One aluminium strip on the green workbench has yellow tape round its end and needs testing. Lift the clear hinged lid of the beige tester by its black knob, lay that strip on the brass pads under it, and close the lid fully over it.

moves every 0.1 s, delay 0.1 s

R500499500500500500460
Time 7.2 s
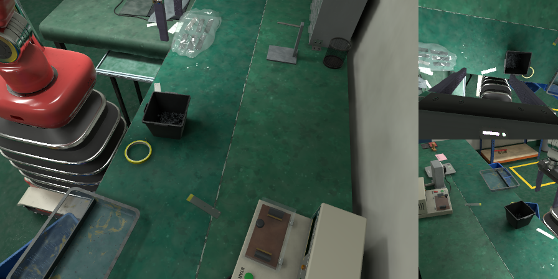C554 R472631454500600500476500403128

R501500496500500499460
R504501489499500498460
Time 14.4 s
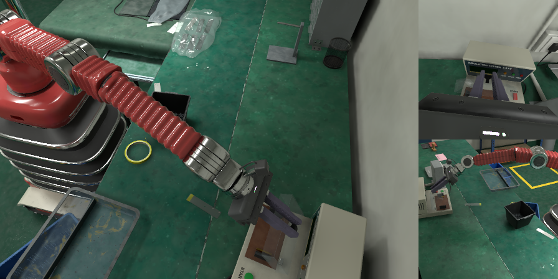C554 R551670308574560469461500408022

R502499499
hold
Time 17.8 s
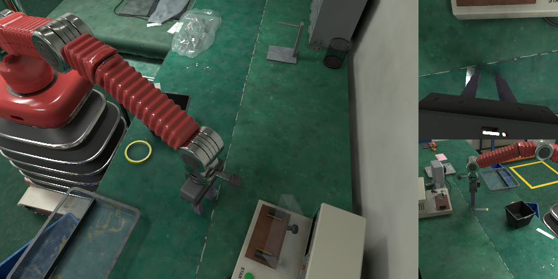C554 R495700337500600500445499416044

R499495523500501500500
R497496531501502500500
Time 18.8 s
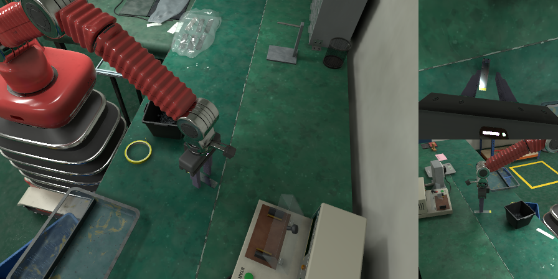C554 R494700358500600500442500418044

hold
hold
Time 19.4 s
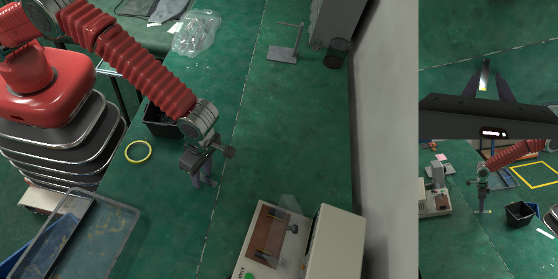C554 R494700359500600500442500418041

R499501505
R499501505
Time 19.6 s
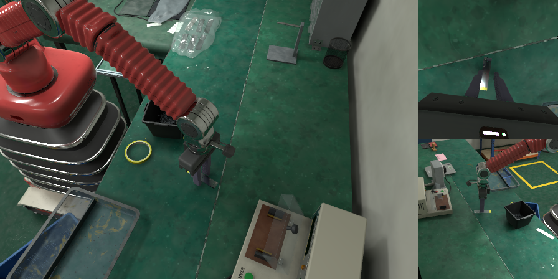C554 R494701360500600500442500418034

R499501504
R500502504
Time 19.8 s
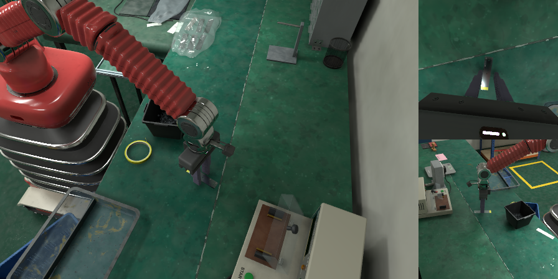C554 R494702361500600500442500418034

R500502503
R499503502
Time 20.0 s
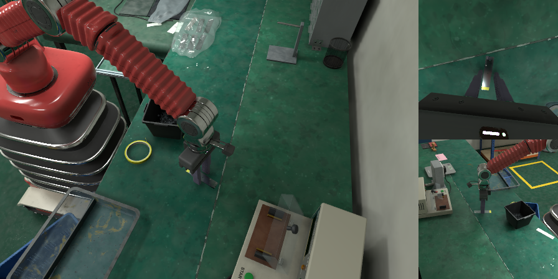C554 R494702362500600500442500418034

R499503501
R500504500
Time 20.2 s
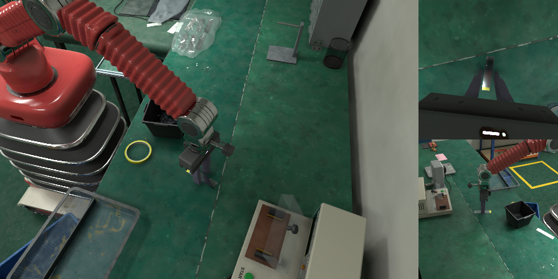C554 R494703362500600500442500418034

R500504500
R500499500
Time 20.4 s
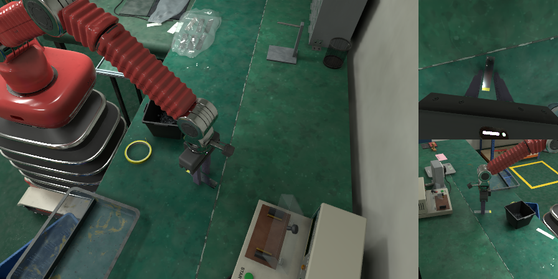C554 R494704362500600500442500419034

hold
hold
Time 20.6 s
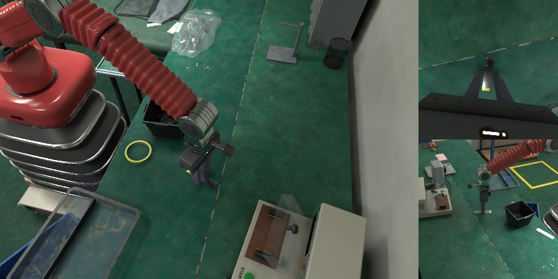C554 R494704362500600500442500419034

hold
hold
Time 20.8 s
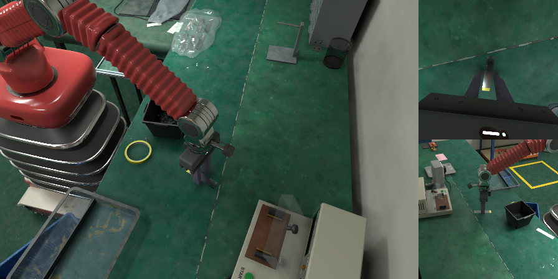C554 R494704362500600500442500418034

hold
R499499500500500500486
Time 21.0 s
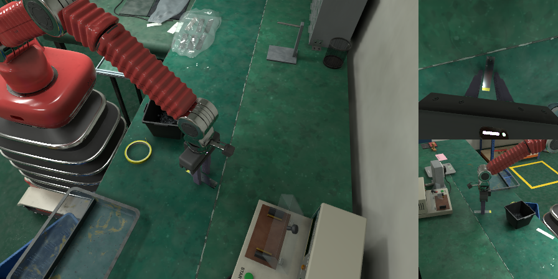C554 R494704362500600500442500418034

hold
hold
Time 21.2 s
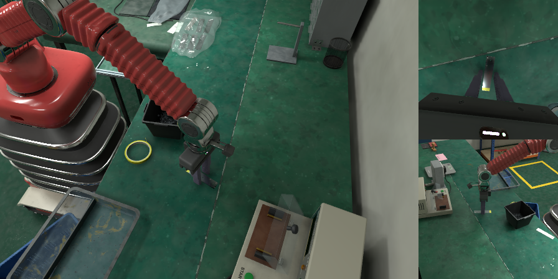C554 R494704362500600500442500418034

hold
hold
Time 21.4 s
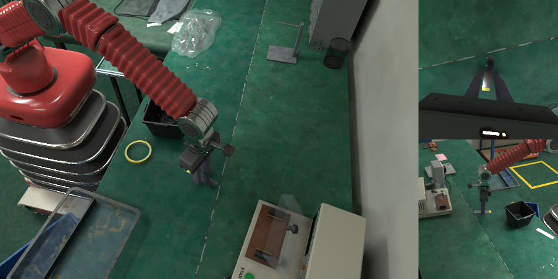C554 R494704362500600500442500418034

hold
hold
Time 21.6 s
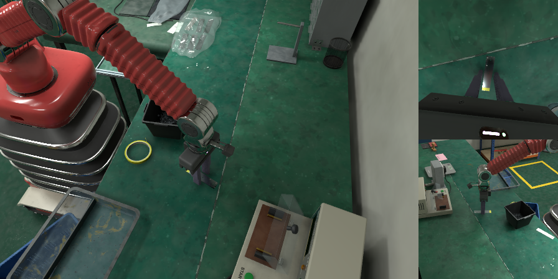C554 R494704362500600500442500418032

hold
hold
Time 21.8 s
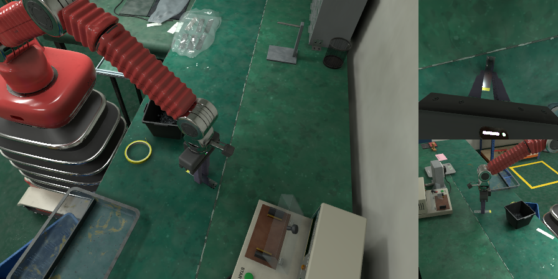C554 R493704362500600500442500418023

hold
R500493500500501500496
R500486500
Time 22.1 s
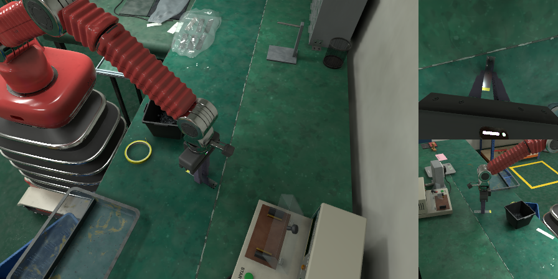C554 R493704362500600500442500419023

R500475500500502499500
R501468499499504498500
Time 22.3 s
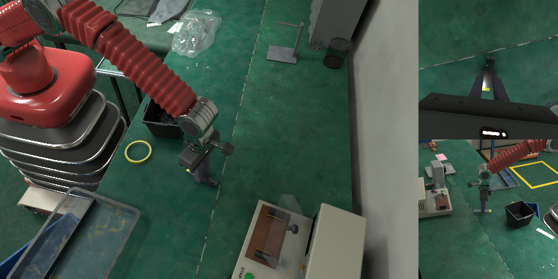C554 R493701362500600500441500419023

R505466494499508497500
R510470488499512495500
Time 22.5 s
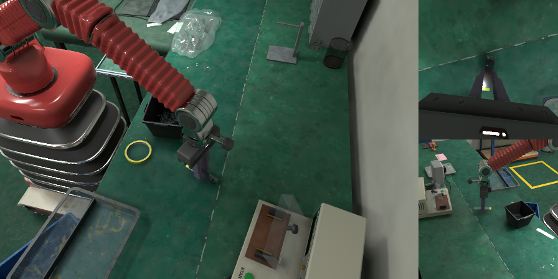C554 R494695362502600499439501421023

R516478479498518492500
R522485472498522489500
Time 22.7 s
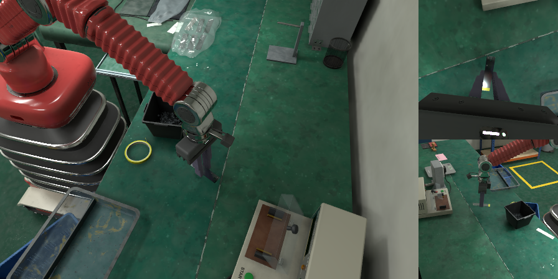C554 R496689359505600498433502426023

R526492468499525487500
R528494466499527485500
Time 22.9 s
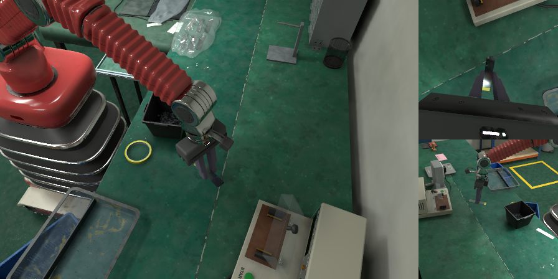C554 R500685353512599495422506438023

R529495466500527485500
R529495465502526484500
